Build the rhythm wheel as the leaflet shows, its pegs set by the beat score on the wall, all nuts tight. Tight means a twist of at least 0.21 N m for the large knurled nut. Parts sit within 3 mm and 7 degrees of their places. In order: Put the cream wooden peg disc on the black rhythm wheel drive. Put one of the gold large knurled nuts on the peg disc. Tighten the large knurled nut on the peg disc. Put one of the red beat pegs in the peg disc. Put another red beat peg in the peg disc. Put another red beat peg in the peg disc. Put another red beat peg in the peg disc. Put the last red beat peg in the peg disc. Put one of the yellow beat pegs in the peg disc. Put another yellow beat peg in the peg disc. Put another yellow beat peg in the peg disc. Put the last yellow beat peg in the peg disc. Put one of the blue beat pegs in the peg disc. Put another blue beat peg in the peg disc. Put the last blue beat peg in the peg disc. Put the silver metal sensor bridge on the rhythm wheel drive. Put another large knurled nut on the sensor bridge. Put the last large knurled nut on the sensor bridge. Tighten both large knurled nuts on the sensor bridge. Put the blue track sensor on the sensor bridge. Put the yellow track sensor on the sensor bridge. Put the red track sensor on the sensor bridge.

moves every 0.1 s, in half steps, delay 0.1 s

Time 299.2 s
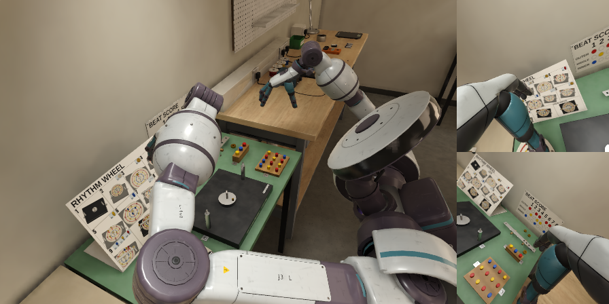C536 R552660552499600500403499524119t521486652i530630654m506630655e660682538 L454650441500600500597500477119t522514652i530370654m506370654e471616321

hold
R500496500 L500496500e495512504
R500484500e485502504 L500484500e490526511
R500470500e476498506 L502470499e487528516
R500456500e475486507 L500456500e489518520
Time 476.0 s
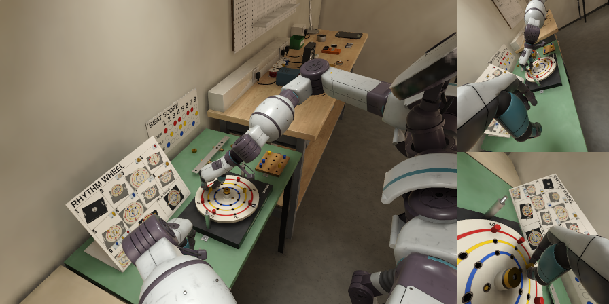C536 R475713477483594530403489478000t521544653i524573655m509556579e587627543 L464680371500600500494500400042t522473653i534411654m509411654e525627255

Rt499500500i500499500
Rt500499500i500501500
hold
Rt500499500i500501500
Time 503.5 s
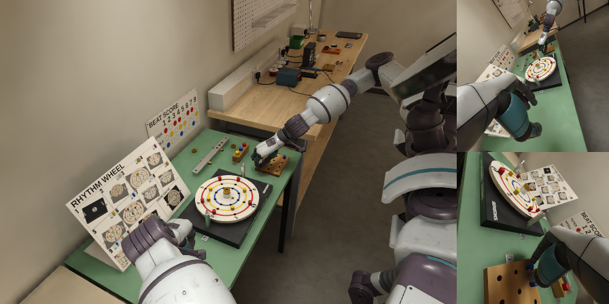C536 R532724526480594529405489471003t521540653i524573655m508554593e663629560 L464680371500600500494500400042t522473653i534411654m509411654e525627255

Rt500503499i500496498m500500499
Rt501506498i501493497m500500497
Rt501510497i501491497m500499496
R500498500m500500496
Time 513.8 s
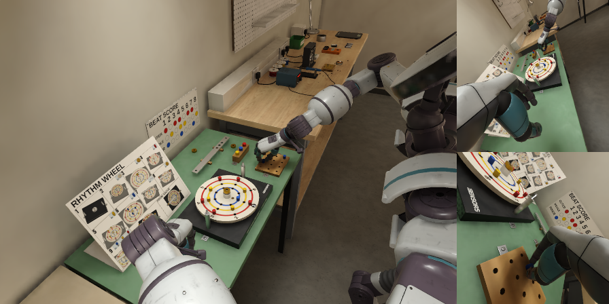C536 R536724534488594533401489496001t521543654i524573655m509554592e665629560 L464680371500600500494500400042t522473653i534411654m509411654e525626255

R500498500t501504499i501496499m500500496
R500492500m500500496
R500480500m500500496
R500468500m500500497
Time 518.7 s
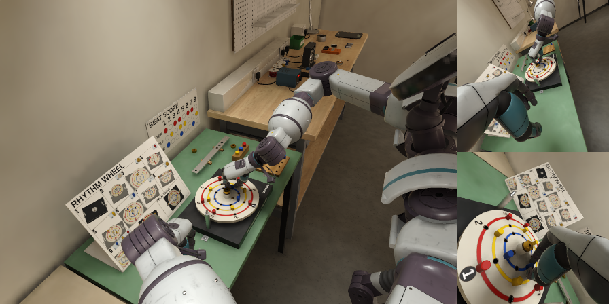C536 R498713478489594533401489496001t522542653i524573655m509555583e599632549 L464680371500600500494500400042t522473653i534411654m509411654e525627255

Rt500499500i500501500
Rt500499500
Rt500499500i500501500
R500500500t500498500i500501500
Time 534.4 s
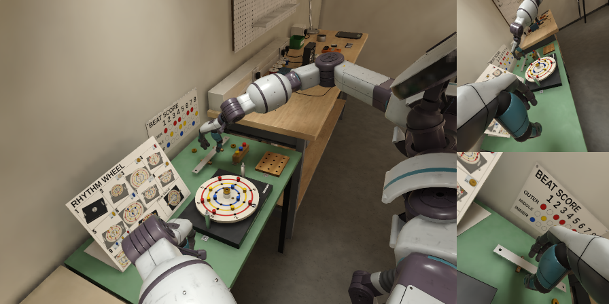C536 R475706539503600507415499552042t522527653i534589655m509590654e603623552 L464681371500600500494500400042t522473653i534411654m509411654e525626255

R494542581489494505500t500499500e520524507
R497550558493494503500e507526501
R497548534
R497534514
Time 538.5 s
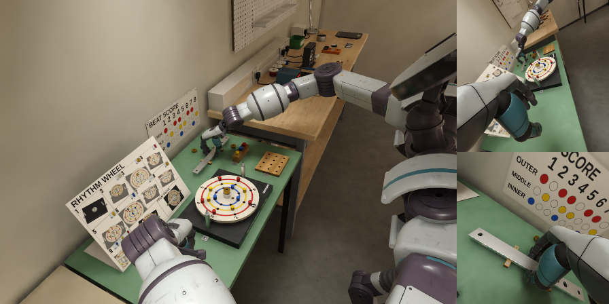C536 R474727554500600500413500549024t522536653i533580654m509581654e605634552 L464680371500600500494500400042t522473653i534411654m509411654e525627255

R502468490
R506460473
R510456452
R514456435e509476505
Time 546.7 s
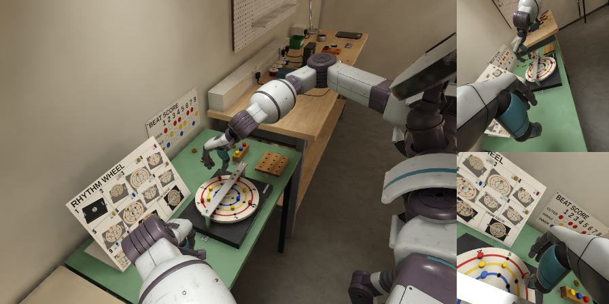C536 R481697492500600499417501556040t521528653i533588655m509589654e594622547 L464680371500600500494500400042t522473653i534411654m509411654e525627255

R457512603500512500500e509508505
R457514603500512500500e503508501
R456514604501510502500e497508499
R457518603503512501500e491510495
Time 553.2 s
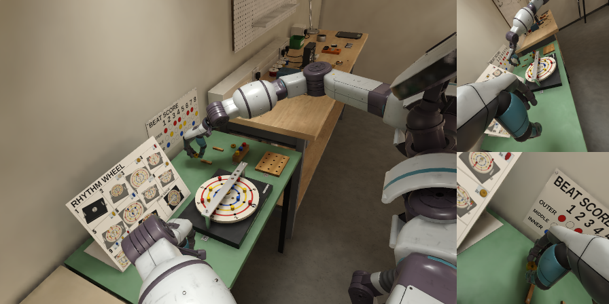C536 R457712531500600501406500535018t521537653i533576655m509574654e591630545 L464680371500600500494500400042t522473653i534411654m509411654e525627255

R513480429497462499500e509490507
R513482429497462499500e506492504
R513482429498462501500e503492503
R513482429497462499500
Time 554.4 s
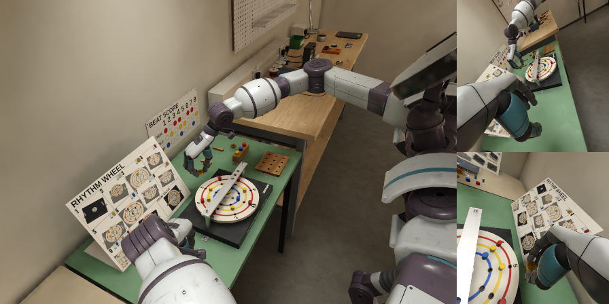C536 R464701488499600501410500457018t521537653i533576655m509574654e590627545 L464680371500600500494500400042t522473653i534411654m509411654e525626255

R512484427499462498500
R513486429499462498500
R512486427497462499500t502513497i499492498m500495498
R513486429497462499500t502515496i499491497m500494497e469508479
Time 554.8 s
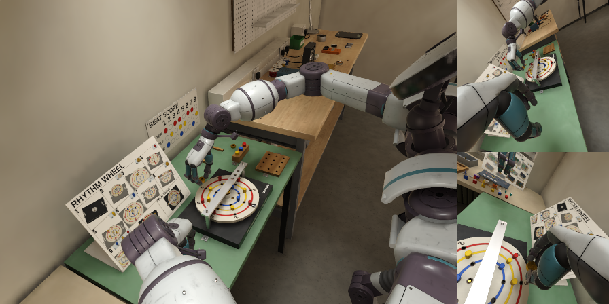C536 R467698473500600501425500434018t521537653i533576655m509574654e586629542 L464680371500600500494500400042t522473653i534411654m509411654e525627255

R513486429499462498500e466506476
R512486427499462498500e465506474
R513488425499462498500t502516496e461510471
R513488425499462498500t502514496m499495498e460512467
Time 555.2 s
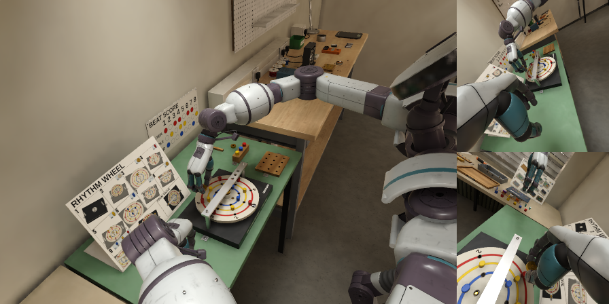C536 R470695458500600500445500416018t522536653i534575655m509574654e579630537 L464680371500600500494500400042t522473653i534411654m509411654e525627255

R515490424499464498500t502516496m499494498e459510465
R513492425500470500500t501514496m499495498e462504466
R514498431500480500500t501511497i499493498m500496498e468502472
R511504441499488498500e474504476
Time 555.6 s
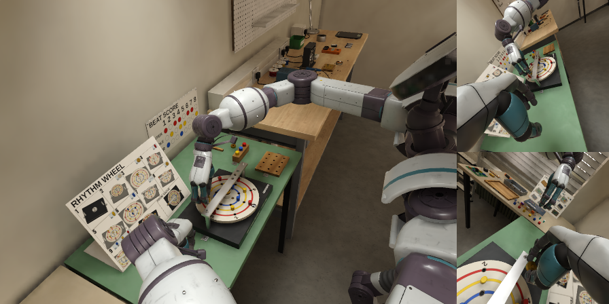C536 R472693443500600501466500406018t522536653i534576655m509574654e571632531 L464680371500600500494500400042t522473653i534411654m509411654e525627255

R507508460
R504512479
R500512496
hold
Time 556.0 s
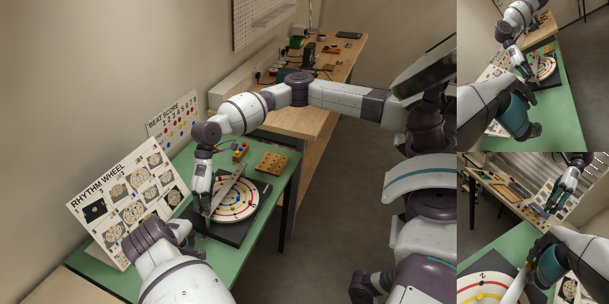C536 R474695435501600500469500405018t522536653i534576655m509574654e567633527 L464680371500600500494500400042t522473653i534411654m509411654e525627255

hold
hold
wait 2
R501500502
hold
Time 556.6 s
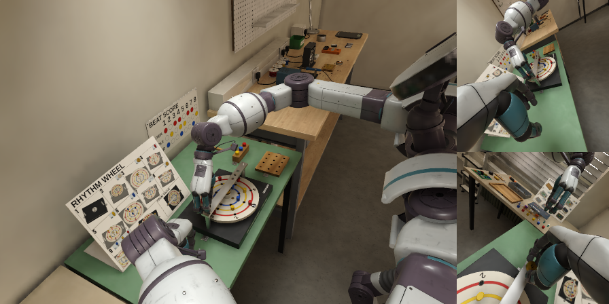C536 R474696435500600500469500405018t522536653i534576655m509574654e568634527 L464680371500600500494500400042t522473653i534411654m509411654e525627255

hold
hold
R499500498
R497502497
R497502497
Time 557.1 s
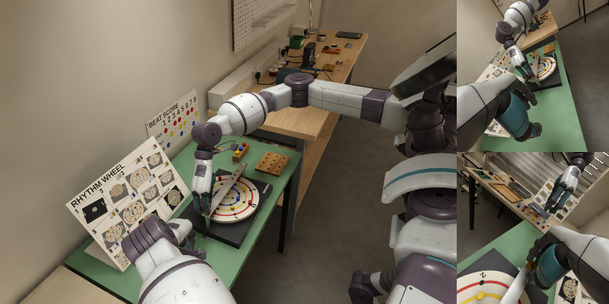C536 R474696436500600500469500405018t522536653i534576655m509574654e568634527 L464680371500600500494500400042t522473653i534411654m509411654e525627255

R497502497
hold
R499504498
R500506500
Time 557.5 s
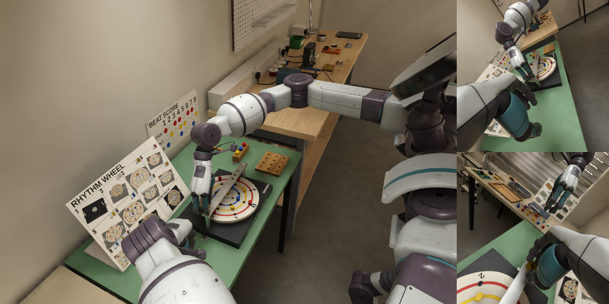C536 R473696435501600500469500405018t522536653i534576655m509574654e567634527 L464680371500600500494500400042t522473653i534411654m509411654e525627255

R500508500i498493498m500497499
R500506500
R500506500
R500506500
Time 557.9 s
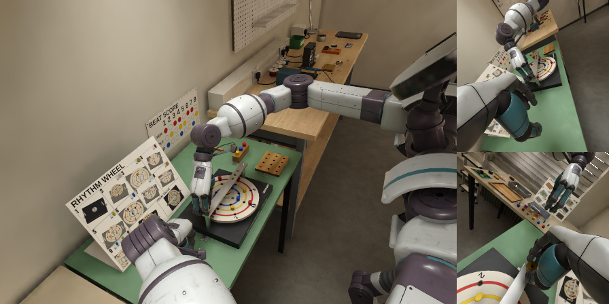C536 R473698435501600500469500405018t522536653i534576655m509574654e567635526 L464680371500600500494500400042t522473653i534411654m509411654e525627255

R500506500501504502500e502492504
R498504501501526502500e511464515
R498504501500552500500t501513497i499492498m500496499
R499502503500564500500t501515496i499491497m500495498e521440524
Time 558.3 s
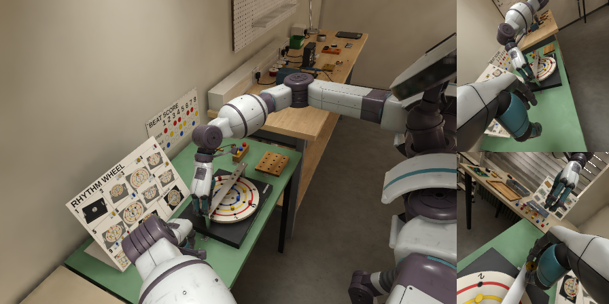C536 R473698435500600500463500407018t522536653i534575655m509574654e568632528 L464680371500600500494500400042t522473653i534411654m509411654e525627255

R499504503501566502500t502517496
R499504503501564502500m499494498e515474515
R499504503501562502500e511506510
R500504504501564502500
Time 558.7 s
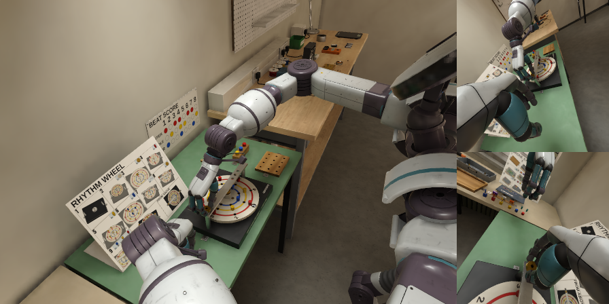C536 R473698435501600500426501433018t522536653i534575655m509574654e571622531 L464680371500600500494500400042t522473653i534411654m509411654e525627255

R499504503501568502500
R499504503501574502500
R499504503503580503500e478514479
R497504503503586503500
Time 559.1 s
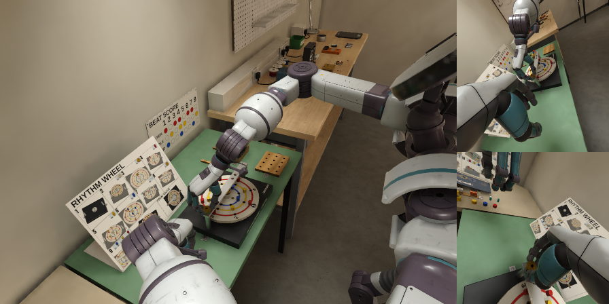C536 R473698435501600499404500474017t522537653i534576655m509574654e570625531 L464680371500600500494500400042t522473653i534411654m509411654e525627255

R497502503503592501500e450514450
R497502503503598501500
R499502503504600500500e435514426
R499502503504596500500
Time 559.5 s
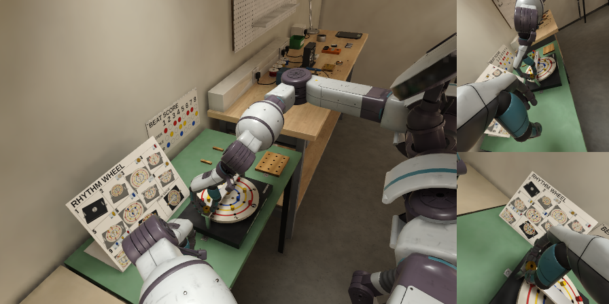C536 R474698435500600498407501536017t522536653i534575655m509573654e562629522 L464680371500600500494500400042t522473653i534411654m509411654e525627255

R499500503504564500500
hold
R497502503504506498500
hold
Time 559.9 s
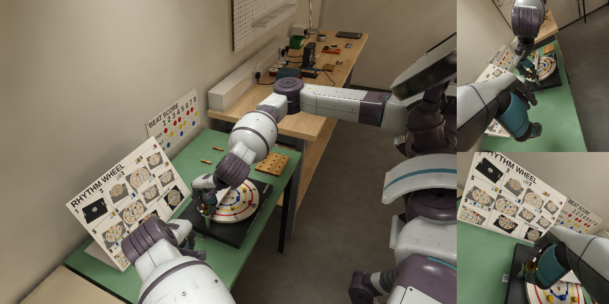C536 R474698435499600499432500574018t521536653i534575654m509573654e554632512 L464680371500600500494500400042t522473653i534411654m509411654e525627255

hold
hold
Rt501509498i499495499m500498499
Rt500501500i500499500m500499500
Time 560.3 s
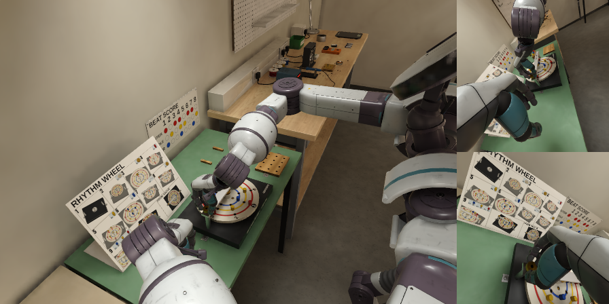C536 R474698435500600499433500574018t521536653i534575654m509573654e554632512 L464680371500600500494500400042t522473653i534411654m509411654e525627255

Rt500499500i500501500m500501500
hold
R499502503t500501500i500502500m500502500
Rt501501500i500502500m500502500
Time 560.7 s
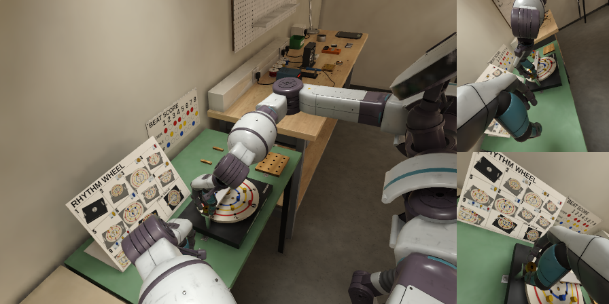C536 R473699436500600500433500574022t521532654i534576655m509574654e554632512 L464680371500600500494500400042t522473653i534411654m509411654e525627255

Rt501497499i500505500m500505500
Rt501494499i500509500m500511500
Rt500491499i500511500m500512500
Rt500494500
Rt500499500
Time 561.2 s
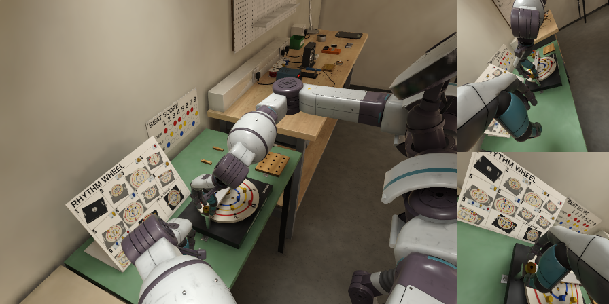C536 R473699436500600500433500574037t522527653i534584655m509584654e554632512 L464680371500600500494500400042t522473653i534411654m509411654e525627255

Rt500503500i499501500
hold
hold
R500498500
R500494500
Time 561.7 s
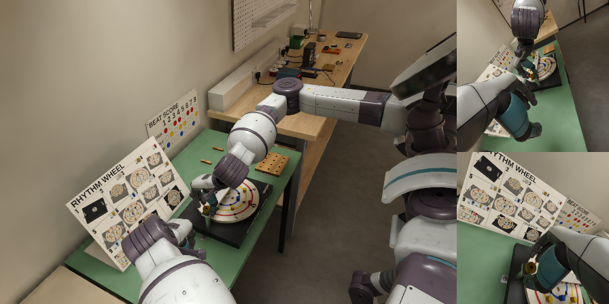C536 R473699436500600500433500574040t522527653i533588655m509588654e554632512 L464680371500600500494500400042t522473653i534411654m509411654e525627255

R500486500e498486501
R500480500
R502476510
R506476530500498500500
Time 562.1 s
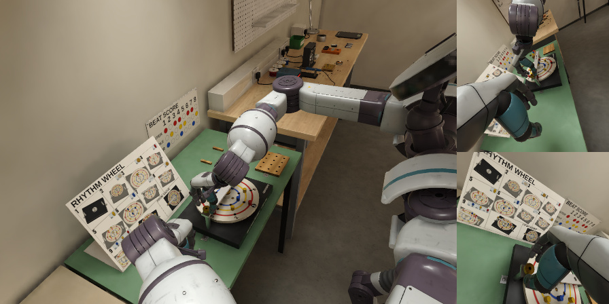C536 R473696436500600500433500574040t522527653i533588655m509588654e554630512 L464680371500600500494500400042t522473653i534411654m509411654e525627255

R511482556500494500500
R516494578500488500500e554486564
R518504592499480498500e571486578
R521508600499474498500e585490587
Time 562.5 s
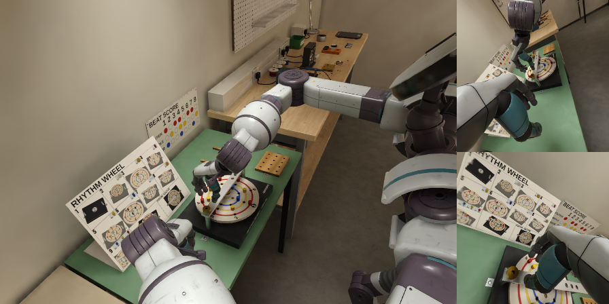C536 R476693448500600500429499570040t522527653i533588655m509588654e560628520 L464680371500600500494500400042t522473653i534411654m509411654e525627255

R522514606500468500500e594496586
R522514608498466501500e604498586
R522514608498466501500e608498578
R522516608497466499500e609502571
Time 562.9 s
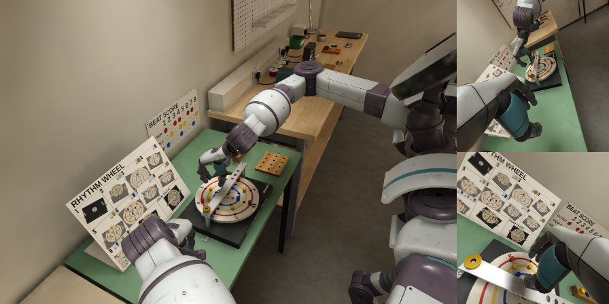C536 R480695469500600500415500552040t522527653i533588655m509588654e579626537 L464680371500600500494500400042t522473653i534411654m509411654e525627255

R522518608497466499500e608500563
R522520608498466501500e604500553
R521518609498466501500e600498546
R521518609498466501500e592502537
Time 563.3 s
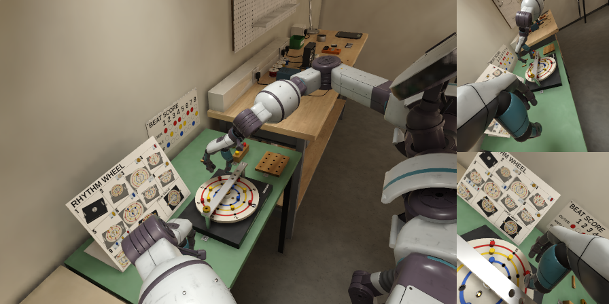C536 R485699491500600501405500530040t522527653i533588655m509588654e600626550 L464680371500600500494500400042t522473653i534411654m509411654e525627255

R521520609498466501500e585500531
R522522608498466501500e576496524
R522522608497466499500
R521520609497466499500
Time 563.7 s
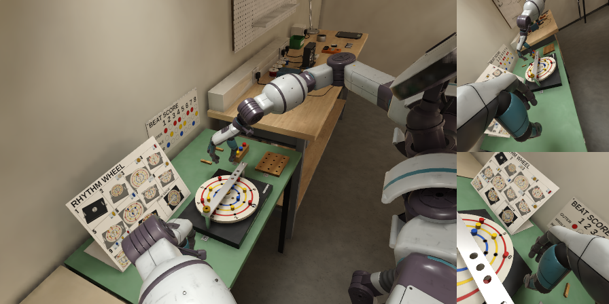C536 R490703513500600500400500506040t522527653i533588655m509588654e617625556 L464680371500600500494500400042t522473653i534411654m509411654e525627255

R520524607500466500500
R520524607500464500500
R522524606498464501500e528516505
R522524606498466501500e519522503
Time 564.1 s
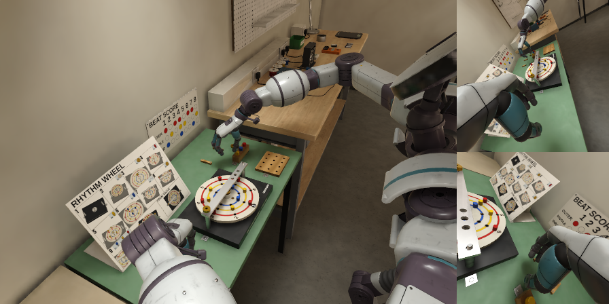C536 R494708535500600500402500481040t522527653i533588655m509588654e627627559 L464680371500600500494500400042t522473653i534411654m509411654e525627255

R521526604500466500500e511530500
R519526601500466500500e497536497
R518528597500470500500e487536495
R515528590500476500500e480530493
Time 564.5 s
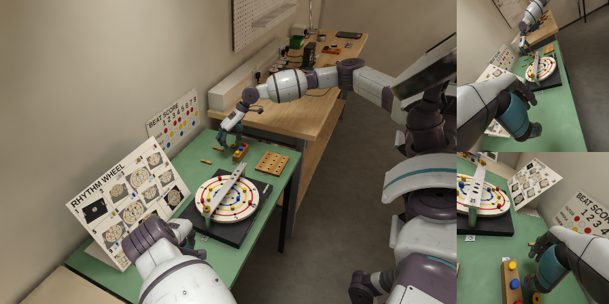C536 R499713557499600500409499459040t522527653i533588655m509588654e630632559 L464680371500600500494500400042t522473653i534411654m509411654e525627255

R514528577500484500500
R513528560502490499500
R508522540
R502518519
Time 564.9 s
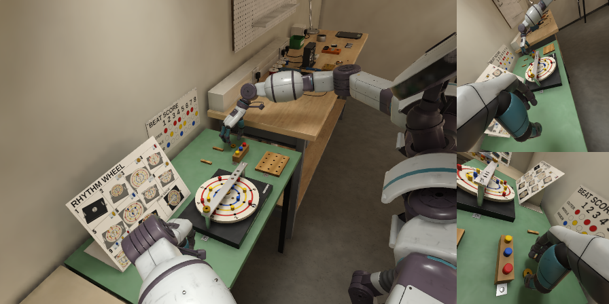C536 R502719571499600500414499449040t522527653i533588655m509588654e627638558 L464680371500600500494500400042t522473653i534411654m509411654e525627255

R501512506
R500506500500500500500
R500502500
hold
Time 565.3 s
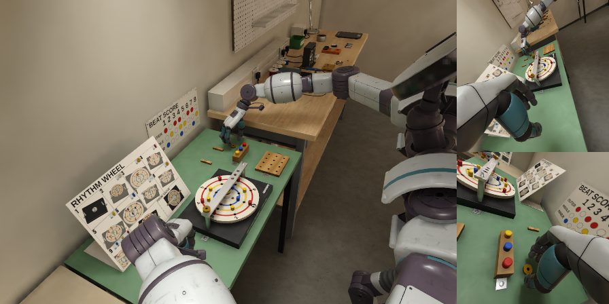C536 R502721573500600500414500449040t522527653i533588655m509588654e625640557 L464680371500600500494500400042t522473653i534411654m509411654e525627255

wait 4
R499514503
R498526505
R499534503
R498528501
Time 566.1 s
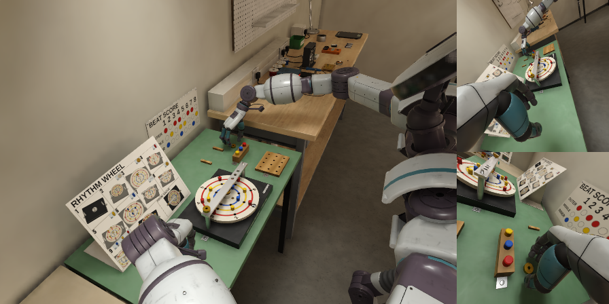C536 R502723573500600500414500449040t522527653i533588655m509588654e625642557 L464680371500600500494500400042t522473653i534411654m509411654e525627255

R499522498e493504499
R499514498
hold
hold
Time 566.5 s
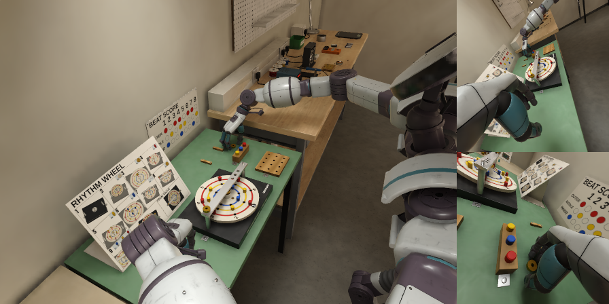C536 R501728573500600500414500449040t522527653i533588655m509588654e623643556 L464680371500600500494500400042t522473653i534411654m509411654e525627255

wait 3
R500502500t500503500i500497500m500497500
Rt500504500i500495500m500496500
hold
Rt500504500i500495500m500496500
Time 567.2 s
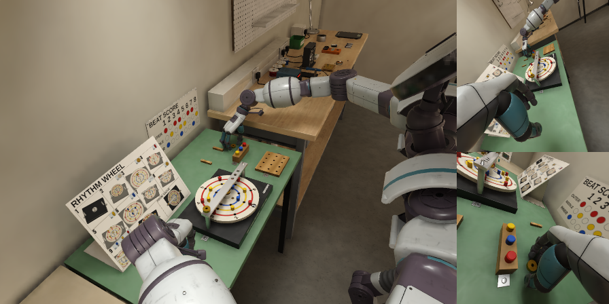C536 R501728573500600500414500449036t522529653i533586655m509586654e623643556 L464680371500600500494500400042t522473653i534411654m509411654e525627255

Ri500495500m500496500
Rt500503500i500495500m500496500
Rt500503500i500495500m500496500
Rt500504500i500494500m500496500
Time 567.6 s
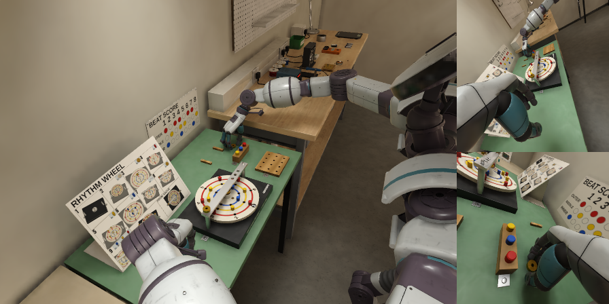C536 R501728573500600500414500449028t522532653i533581655m509581654e623643556 L464680371500600500494500400042t522473653i534411654m509411654e525627255

Rt500504500i500494500m500496500
Rt500504500i500494500m500496500
Rt500499500i500499499m501496500
Ri500500499m501496500
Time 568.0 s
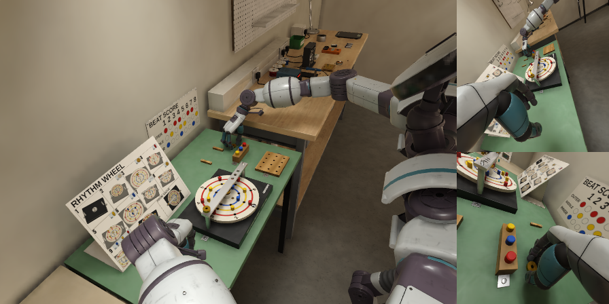C536 R501728573499600500414499449021t522535653i534576655m509576654e623643556 L464680371500600500494500400042t522473653i534411654m509411654e525627255

Rt500501500i500498499m500501500
Rt500508499i499494499m500499499
Rt501514497i499491498m499496498
Rt501518495i498490497m499493497
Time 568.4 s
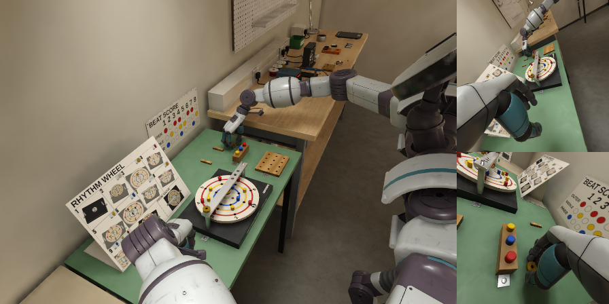C536 R501728573500600500414500449019t521535653i534575655m509575654e623643556 L464680371500600500494500400042t522473653i534411654m509411654e525627255

R501500502t502517495
R500498500i498490497m500493497
R500488500
R500476500
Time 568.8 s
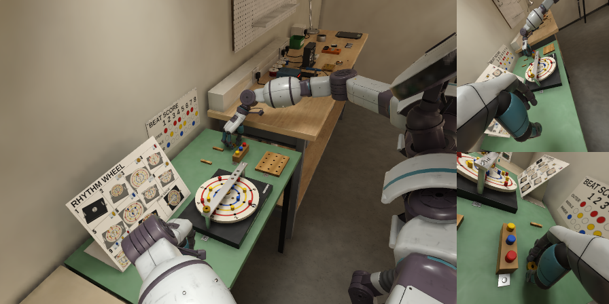C536 R501728573500600500414500449016t522537653i534574655m509574654e624643556 L464680371500600500494500400042t522473653i534411654m509411654e525627255

R501464493500498500500
R502456480500492500500
R505454465500484500500
R505458456500474500500
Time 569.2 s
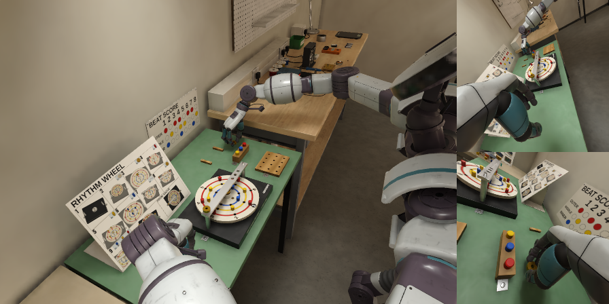C536 R502720570499600500416500446016t522537653i534574655m509574654e625640557 L464680371500600500494500400042t522473653i534411654m509411654e525627255

R506464449499466498500e489484500
R506466447499462498500e482486499
R505470446499460498500e479490496
R507472445499460498500e481494495
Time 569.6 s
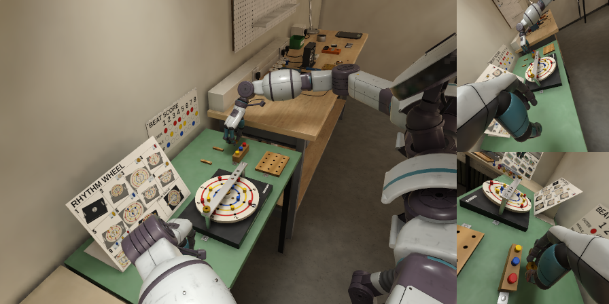C536 R503713560500600501431500428016t522537653i534574655m509574654e625637557 L464680371500600500494500400042t522473653i534411654m509411654e525627255

R507470445497460499500e476494495
R506474443497460499500e476492495
R504474444499460498500
R506476443499460498500
